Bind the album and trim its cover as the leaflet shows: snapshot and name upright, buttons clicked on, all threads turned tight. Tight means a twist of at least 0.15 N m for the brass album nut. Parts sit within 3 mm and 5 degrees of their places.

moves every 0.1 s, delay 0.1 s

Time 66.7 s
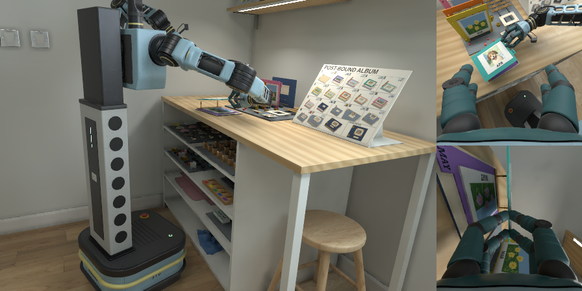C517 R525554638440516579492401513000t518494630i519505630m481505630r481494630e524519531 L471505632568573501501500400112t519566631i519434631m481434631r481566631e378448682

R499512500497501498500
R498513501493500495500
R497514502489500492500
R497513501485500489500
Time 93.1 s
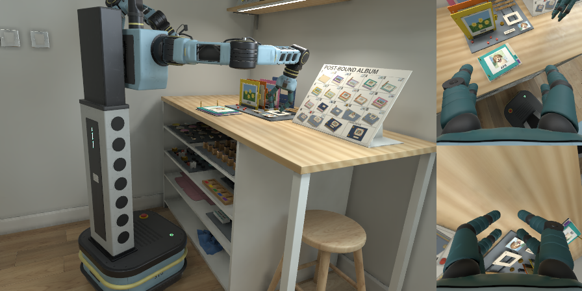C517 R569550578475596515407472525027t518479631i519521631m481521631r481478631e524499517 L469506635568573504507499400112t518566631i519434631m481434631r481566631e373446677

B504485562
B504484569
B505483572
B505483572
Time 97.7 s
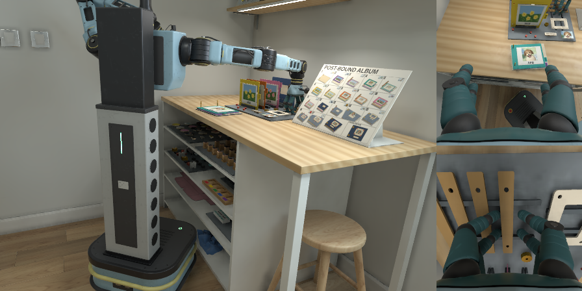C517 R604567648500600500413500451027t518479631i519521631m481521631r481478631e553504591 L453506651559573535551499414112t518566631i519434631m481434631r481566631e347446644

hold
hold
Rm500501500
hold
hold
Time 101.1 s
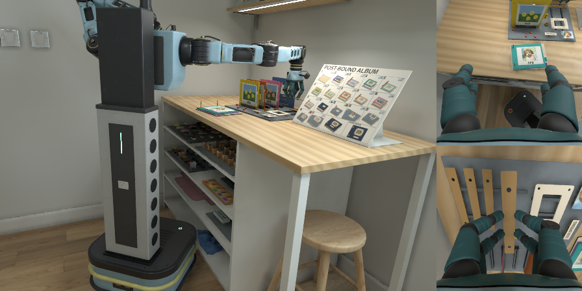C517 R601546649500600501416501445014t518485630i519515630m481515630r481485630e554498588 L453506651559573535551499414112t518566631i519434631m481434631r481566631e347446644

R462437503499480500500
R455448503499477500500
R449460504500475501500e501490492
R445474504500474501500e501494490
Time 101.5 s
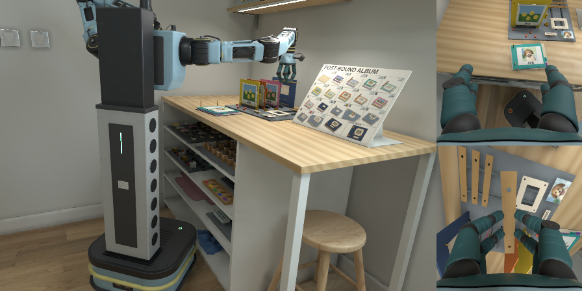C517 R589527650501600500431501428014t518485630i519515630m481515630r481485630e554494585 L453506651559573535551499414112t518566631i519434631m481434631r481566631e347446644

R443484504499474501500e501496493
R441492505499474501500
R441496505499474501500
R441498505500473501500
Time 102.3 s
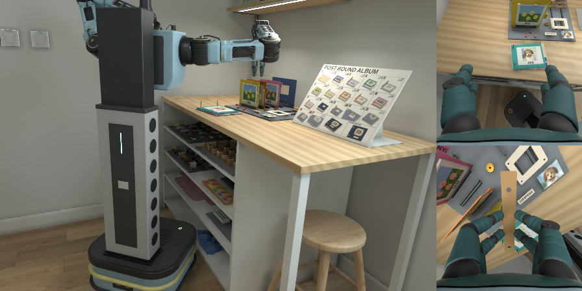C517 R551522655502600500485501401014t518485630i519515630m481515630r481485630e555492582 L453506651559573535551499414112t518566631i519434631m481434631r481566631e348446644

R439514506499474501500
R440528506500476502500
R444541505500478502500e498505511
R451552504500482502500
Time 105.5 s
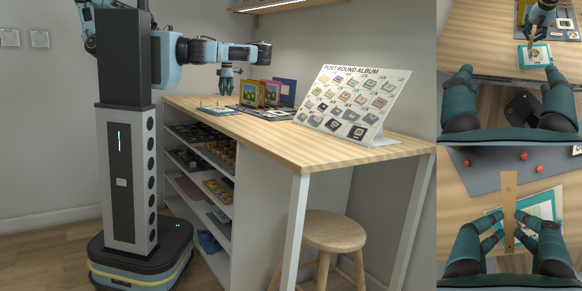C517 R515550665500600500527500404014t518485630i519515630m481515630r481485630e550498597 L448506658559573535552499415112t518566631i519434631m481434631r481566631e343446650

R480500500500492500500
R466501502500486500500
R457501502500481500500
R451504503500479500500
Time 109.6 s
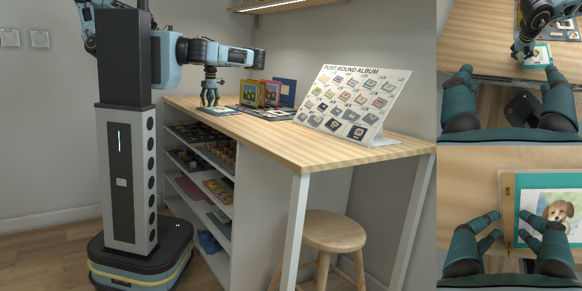C517 R494565667499600500557500418032t518476631i519524631m481524631r481476631e545504610 L448506658559573535552499415112t518566631i519434631m481434631r481566631e343446650

R500473500500501500500e501489500
R504462504500505504500e503486496
R509458508500510508500e504485493
R514465511500515511500
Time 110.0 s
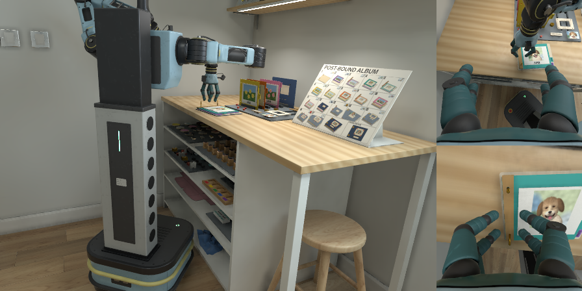C517 R495557668497600500555501417032t518476631i519524631m481524631r481476631e545502610 L448506658559573535552499415112t518566631i519434631m481434631r481566631e343446650

R516474513501517512500
R515484512501516511500
R513490510501513509500
R508494506501508506500
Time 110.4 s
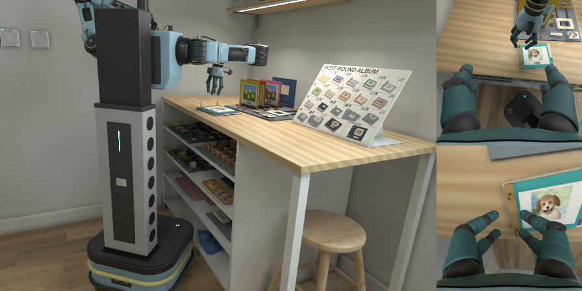C517 R499549672485599502539508408032t518476631i519524631m481524631r481476631e547499606 L448506658559573535552499415112t518566631i519434631m481434631r481566631e343446650

hold
hold
hold
hold
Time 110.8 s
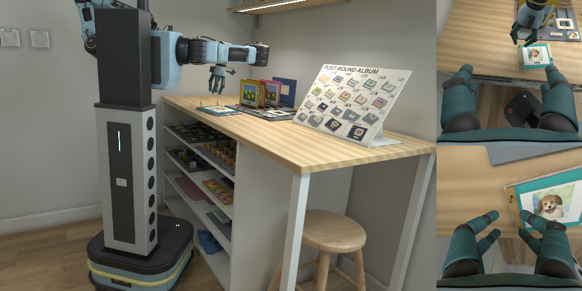C517 R501548673481598504534510407032t518476631i519524631m481524631r481476631e547499604 L448506658559573535552499415112t518566631i519434631m481434631r481566631e343446650

B499499495
B496495482
B493489465
B490485451
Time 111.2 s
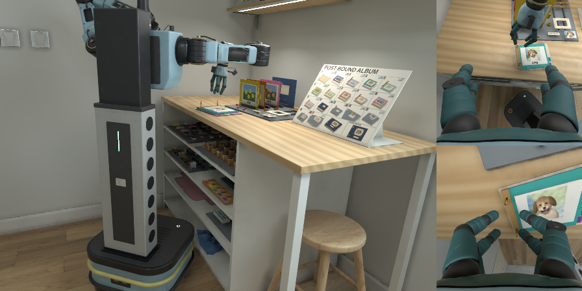C517 R505548669482598504531510405032t518476631i519524631m481524631r481476631e549499600 L451506656560573533549499413112t518566631i519434631m481434631r481566631e345446651

B488483442
B487482439
B488483444
B490487455
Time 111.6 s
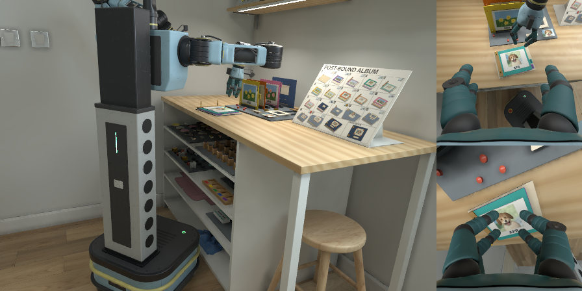C517 R527548642483598508512510401032t518476631i519524631m481524631r481476631e556499564 L473506639565573521531500405112t518566631i519434631m481434631r481566631e368446656

B494492470
B497496488
hold
hold
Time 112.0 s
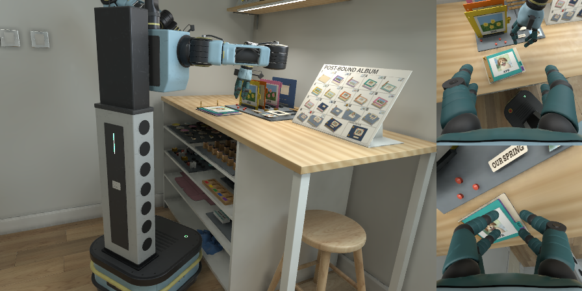C517 R532548635483598509506510401032t518476631i519524631m481524631r481476631e557499555 L477506635566573517526499403112t518566631i519434631m481434631r481566631e373446657

hold
hold
R503497500501504502500t500504500i500496500m500496500r500504500
R508495503502508505500
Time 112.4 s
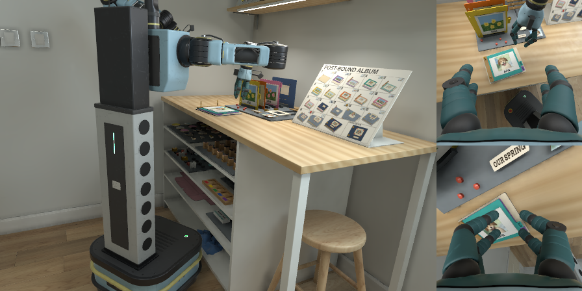C517 R532548635483598509506510401031t518477631i519524631m481524631r481477631e557499555 L477506635566573517526499403112t518566631i519434631m481434631r481566631e374446656

R513492506503513509500t500504500i500496500m500496500
R517491507504516511500t500501500i500499500m500499500r500501500
R520489508505518513500t500506498i500491497m500491497r500509497
R522489508506519514500t500502500i500498500m500498500r500502500
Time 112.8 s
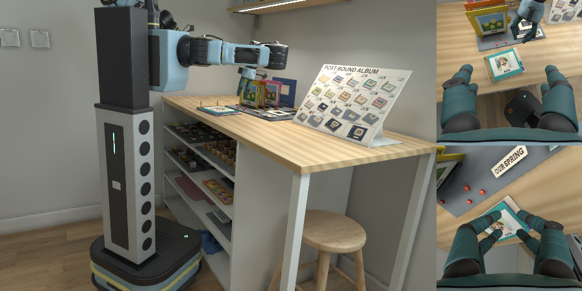C517 R536546637476596515491513401024t518480631i519520631m481520631r481480630e557500553 L477506635566573517526499403112t518566631i519434631m481434631r481566631e374446656

R522488508506520514500t500506498i500490497m500490497r500510497
R522488508506521514500t500498501i500503501m500503501r500497501
R521488508506521514500t500505499i500492498m500492498r500507498
R522488508506521514500t500497501i500504502m500504502r500496502
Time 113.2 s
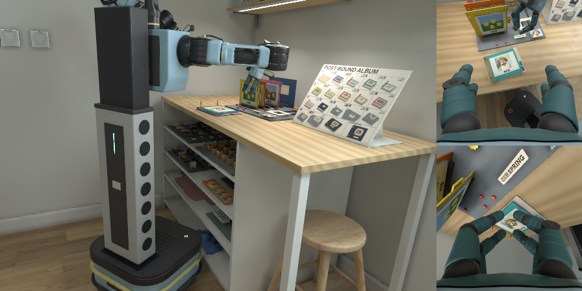C517 R543542640466590527468516407015t518484630i519515629m481515629r481486629e557500549 L477506635566573517526499403112t518566631i519434631m481434631r481566631e374446657

R522488508505520514500t500498501r500496502
R522489508505520514500
R521489509505521514500
R521488509506521514500
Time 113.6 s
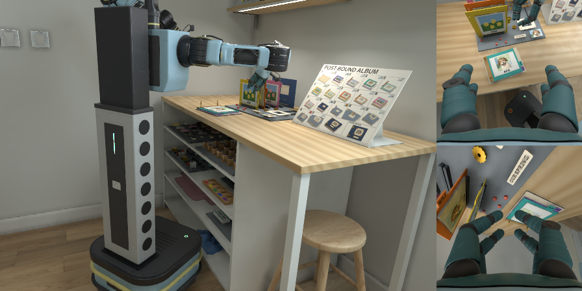C517 R550538643460582541445514418018t518483631i519517631m481517631r481483631e557501546 L477506635566573517526499403112t518566631i519434631m481434631r481566631e374446657

R521488508506521514500
R521489508506521514500
R520490509506520514500
R519493509507519514500
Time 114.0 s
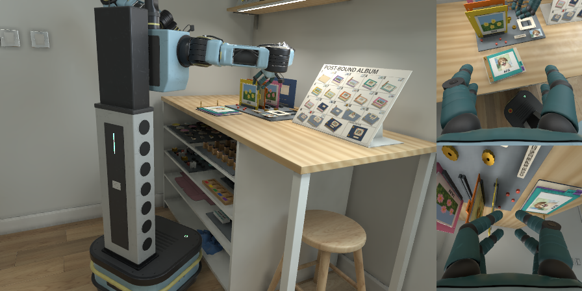C517 R558534646459571557424508435019t518482631i519517631m481518631r481482631e556502543 L477506635566573517526499403112t518566631i519434631m481434631r481566631e374446657

R515503510508517514500
R511514511510514514500
R505523511510510511500
R500526509509506508500
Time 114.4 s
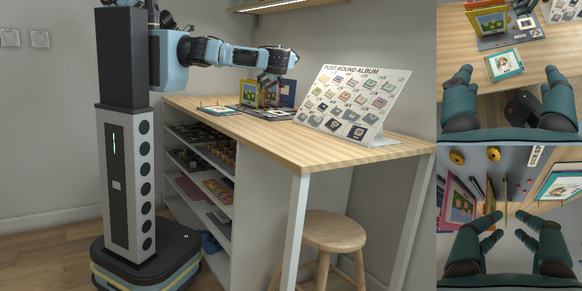C517 R563537650459559570414501449019t518482631i519517631m481518631r481482631e556504541 L477506635566573517526499403112t518566631i519434631m481434631r481566631e374446657

R498520506
R498511503504501502500
R498504501
hold
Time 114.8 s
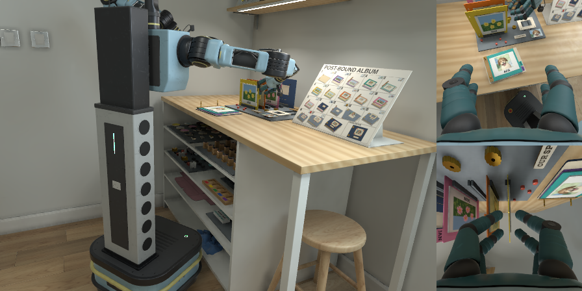C517 R563542652459553574413500451019t518482631i519517631m481518631r481482631e556506541 L477506635566573517526499403112t518566631i519434631m481434631r481566631e374446657

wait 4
R498499500
R497498500
hold
hold
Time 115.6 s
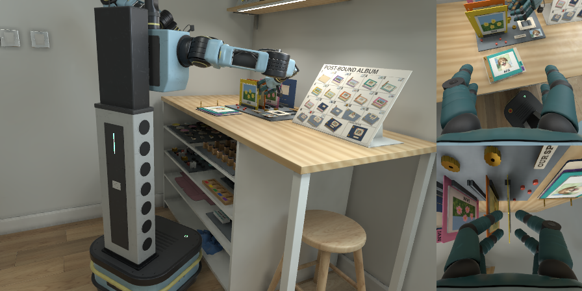C517 R562542652458553574413500451019t518482631i519517631m481518631r481482631e556506541 L477506635566573517526499403112t518566631i519434631m481434631r481566631e374446656

hold
R498500502503500502500
R496501504507500504500
R494503508512500507500
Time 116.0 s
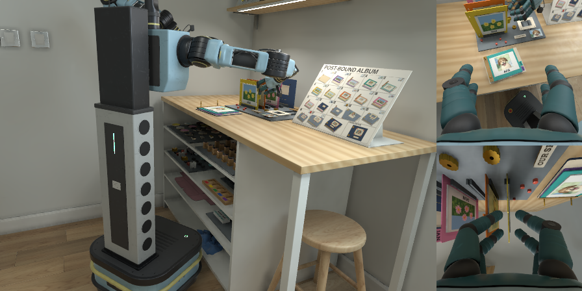C517 R562542653458550576413500451019t518482631i519517631m481518631r481482631e556507541 L477506635566573517526499403112t518566631i519434631m481434631r481566631e374446656

R492503510516500509500
R492504512519500510500
R491504513520500511500
R492504513519500511500
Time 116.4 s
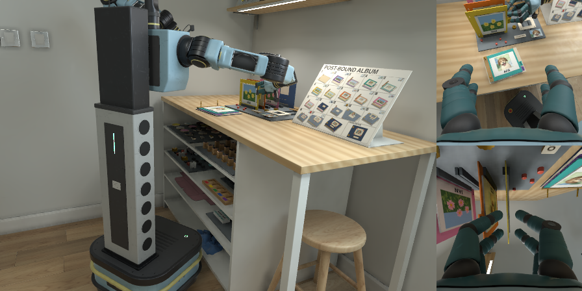C517 R560543656453533582413500451019t518482631i519517631m481518631r481482631e555511541 L477506635566573517526499403112t518566631i519434631m481434631r481566631e374446657

R492503513518501511500e496521512
R493503511516501509500
R494502508513501507500
R496501505
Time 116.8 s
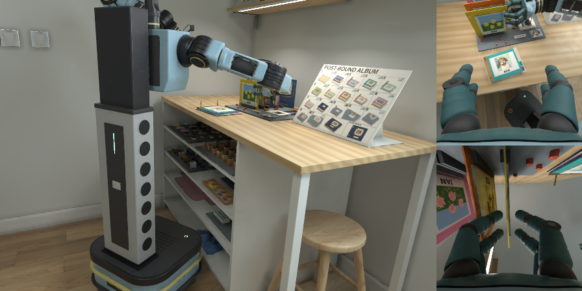C517 R558544660451512586413500451019t518482631i519517631m481518631r481482631e554517545 L477506635566573517526499403112t518566631i519434631m481434631r481566631e374446657

hold
R498500501502500501500
R499499500
hold
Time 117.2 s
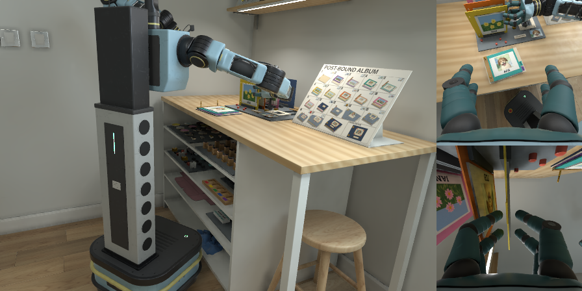C517 R557544661451506587413500451019t518482631i519517631m481518631r481482631e553520546 L477506635566573517526499403112t518566631i519434631m481434631r481566631e374446656

hold
Rt500504500i500496500m500496500r500505500
hold
Rt500504500i500495500m500496500r500505500
Rt500504500i500495500m500496500r500505500
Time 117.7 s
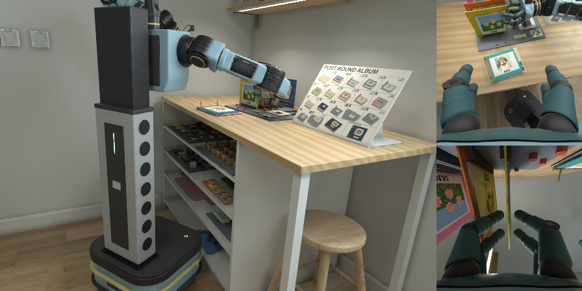C517 R557544661451505587413500451014t518485631i519515631m481515631r481485631e553520546 L477506635566573517526499403112t518566631i519434631m481434631r481566631e374446656

Rt500504500i500496500m500496500r500505500
Rt500505500i500495500m500496500r500505500
Rt500505500i500495500m500496500r500505500
Rt500503500i500495500m500495500r500505500
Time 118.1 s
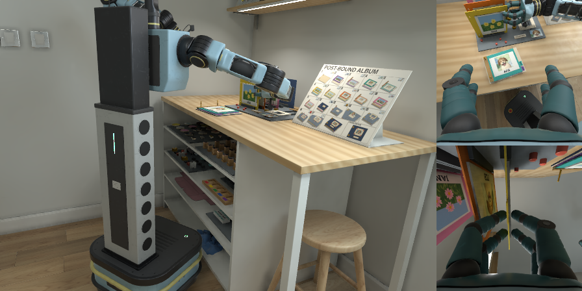C517 R557544661451505587413500451003t518490631i519510631m481511631r481491631e553520546 L477506635566573517526499403112t518566631i519434631m481434631r481566631e374446656

Rt500505497i500492496m500492496r500509496
Rt500516491i500476485m500476486r500524485
Rt500525484i500464472m500464473r500536472
Rt500526482i500462469m500462469r500538468
R499497498m500462470r500537469
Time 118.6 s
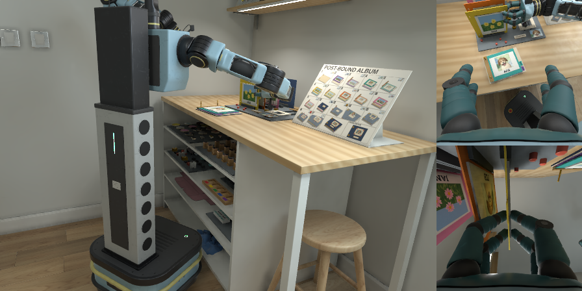C517 R557544661451505587413500451000t518493630i519507630m481508630r481494630e553520546 L477506635566573517526499403112t518566631i519434631m481434631r481566631e374446656

R499487495t500525483
R497476491
R484467483498500503500t501525484
R468464475497500505500
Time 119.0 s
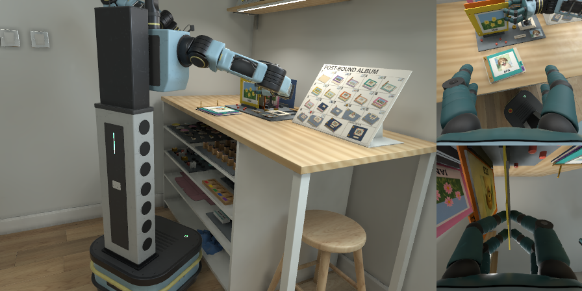C517 R556538659451506587413499451000t518493629i519507630m481508630r481494630e554517542 L477506635566573517526499403112t518566631i519434631m481434631r481566631e374446656

R456467470495500509500
R452472469493500512500
R458483474490500516500
R467493481487500518500
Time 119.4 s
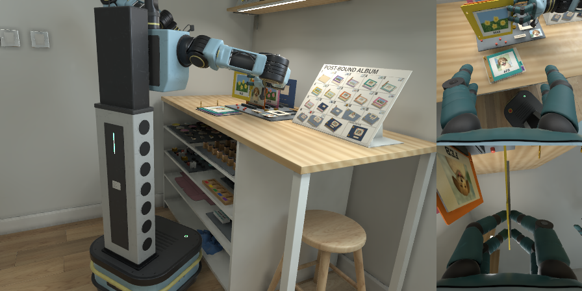C517 R543529650452506587413486453000t519493629i519507630m481508630r481494630e553508529 L477506635566573517526499403112t518566631i519434631m481434631r481566631e374446657

R476501487485500520500
R483506491485499521500
R486508493485499521500
R488509493485500520500
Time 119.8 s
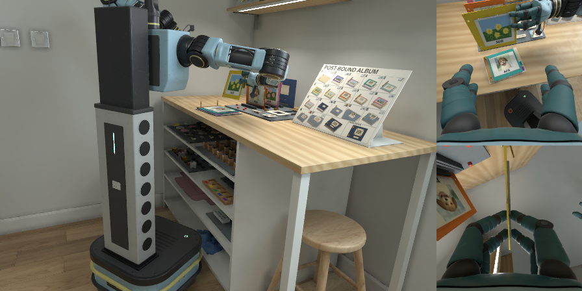C517 R537530647450509586419459457000t519493629i519507630m481508630r481494630e552506526 L477506635566573517526499403112t518566631i519434631m481434631r481566631e374446657

R488510494485500520500
R488510494485500520500
R489510495485500520500
R489510495484500520500
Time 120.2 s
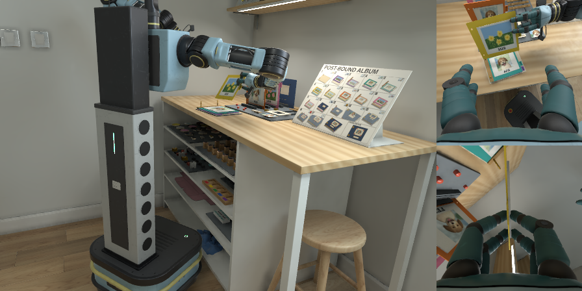C517 R534533645448511585430438465000t519493629i519507630m481508630r481494630e552505526 L477506635566573517526499403112t518566631i519434631m481434631r481566631e374446657

R489510495484500520500
R489510494484500520500
R489511494485500521500
R489510495485500521500
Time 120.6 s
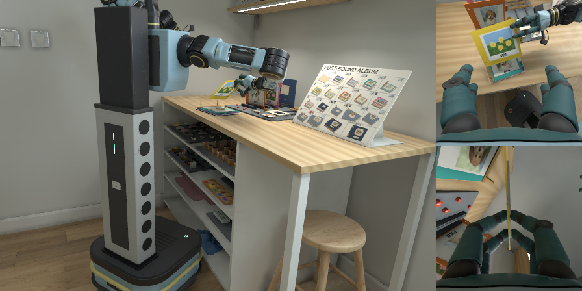C517 R530537644445514583446419478000t519493629i519507630m481508630r481494630e552505526 L477506635566573517526499403112t518566631i519434631m481434631r481566631e374446657

R489510495485500520500
R489510495484500520500
R488511494484500520500
R488512495485500520500
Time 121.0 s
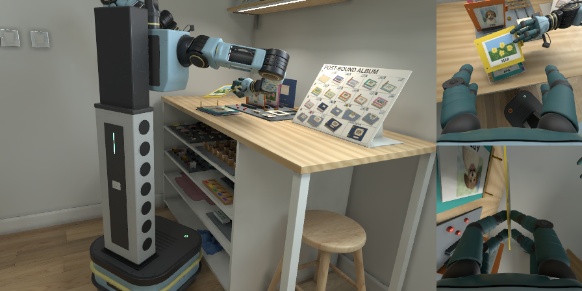C517 R527541642442514580469405495000t519493629i519507630m481508630r481494630e552506526 L477506635566573517526499403112t518566631i519434631m481434631r481566631e374446657

R489516495485500520500
R490520495486501518500t500524485
R493524496490501513500
R495525498
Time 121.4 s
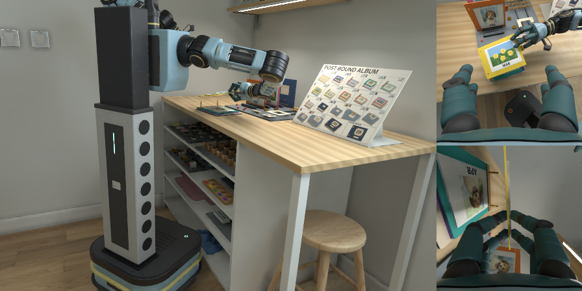C517 R524546641440514578487401508000t519493630i519507630m481508630r481494630e552508527 L477506635566573517526499403112t518566631i519434631m481434631r481566631e374446657

R497520498497500503500
R498511499
hold
R499501500500500500500
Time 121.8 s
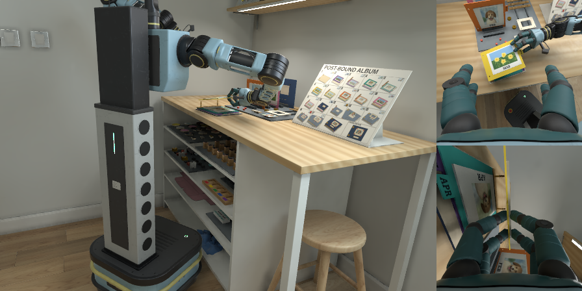C517 R523552640439514578492401512000t518493630i519507630m481508630r481494630e552510528 L477506635566573517526499403112t518566631i519434631m481434631r481566631e374446657

hold
hold
R499503500500500502500
R499506500501501504500
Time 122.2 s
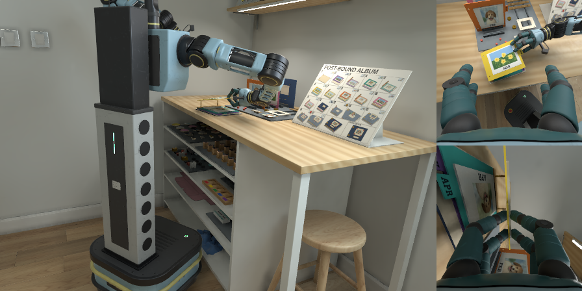C517 R523552640439514578492401512000t518493630i519507630m481508630r481494630e552511529 L477506635566573517526499403112t518566631i519434631m481434631r481566631e374446657

R498509500501501504500
R498510500
R498511500499500501500
R498513501496500498500
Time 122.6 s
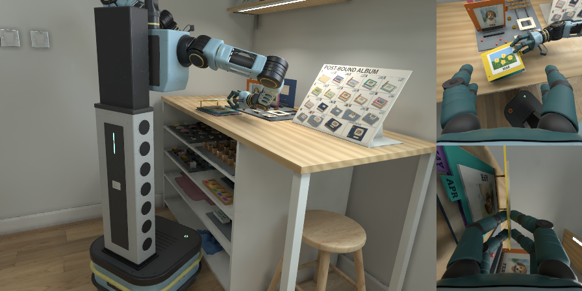C517 R523556640439511578496401511000t518493630i519507630m481508630r481494630e552513530 L477506635566573517526499403112t518566631i519434631m481434631r481566631e374446657

R498513501492500495500
R498513501489500492500
R498510500485500490500
R499507500483500488500
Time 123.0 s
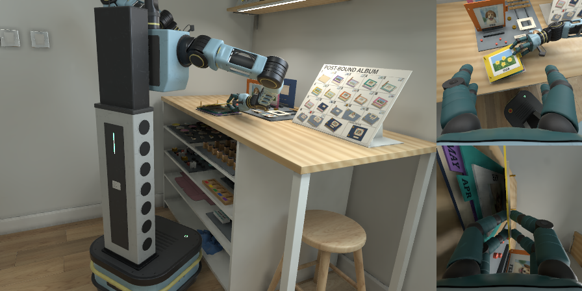C517 R523560641440524576489403522000t518493630i519507630m481508630r481494630e552512530 L477506635566573517526499403112t518566631i519434631m481434631r481566631e374446657

R499504500483500487500
R499503500484501488500
R499502500486501489500i500464471r500538468
R500502500488501491500i500465472m500464471
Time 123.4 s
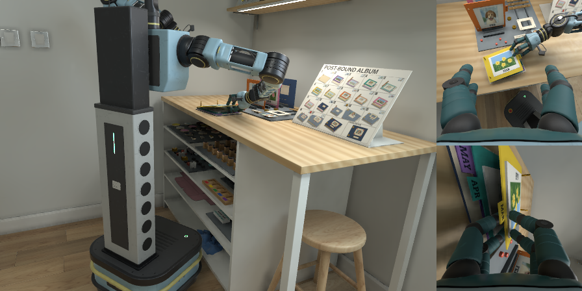C517 R523562641445544571477410538000t518491630i519505629m481507629r481493631e553508531 L477506635566573517526499403112t518566631i519434631m481434631r481566631e374446657

R500501500491500494500
Ri501466474m501465473r500539467
hold
hold
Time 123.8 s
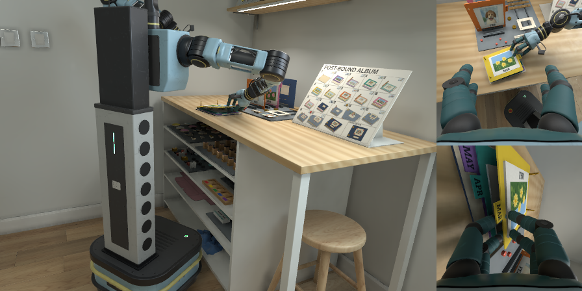C517 R523562641447551567473414544000t518491631i519505628m481506629r481492631e554507532 L477506635566573517526499403112t518566631i519434631m481434631r481566631e374446657

Rt500527483i501467475r501539466
hold
Rt500521488i500474483m500473482r500532476
Rt500508497i500490495m500490495r500512494
Rt500499500i500501500m500501500r500499500
Rt500497500i500503500m500503500r500497500
Rt500496499i500505500m500505500r500496499
